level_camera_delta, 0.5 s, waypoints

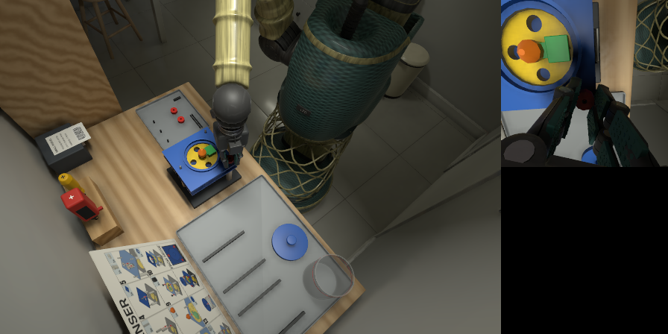R 4 717 412, 1 100 0, 96 -1 29, 21. Camera 879, 8 88 47, 100 -9 0

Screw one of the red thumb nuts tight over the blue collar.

R500498500500393500515
